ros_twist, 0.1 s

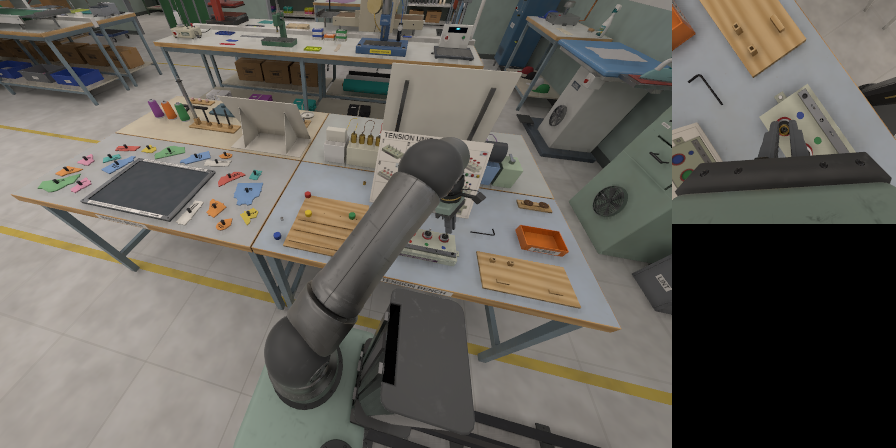R -310 -517 107, -33 18 -93, 49 87 0, 14. Base. Camera -48 76 736, 16 -62 -77, -97 -25 0

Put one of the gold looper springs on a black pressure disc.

twist: {linear: {x: 0.002, y: -0.005, z: -0.018}, angular: {x: 0.00, y: 0.00, z: 0.00}}
gripper: {position: 0.008}
cmd_vel: {linear: {x: 0.000, y: 0.000}, angular: {z: 0.00}}
